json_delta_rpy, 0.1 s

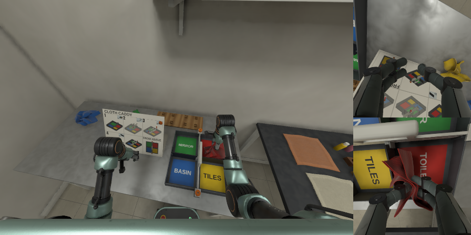R 489 -243 931, -3 -3 -100, 98 -18 -2, 0, tips 0 -8 145, 12 7 146, -12 8 145. L 385 247 986, 21 0 -98, -17 98 -4, 20, tips 0 19 146, 12 -18 146, -12 -18 146. Base. Head 0 49. Camera 131 0 1610, 66 0 -75, 0 -100 0

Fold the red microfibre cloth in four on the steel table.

{"right": {"position": {"x": -3.3, "y": 0.8, "z": 3.3}, "rotation": {"roll": -1.0, "pitch": -0.7, "yaw": 0.4}, "thumb": {"thumb_x": 0.0, "thumb_y": -3.0, "thumb_z": 2.0}, "index": {"index_x": 0.0, "index_y": 3.0, "index_z": 1.0}, "middle": {"middle_x": 0.0, "middle_y": 3.8, "middle_z": 1.8}}}
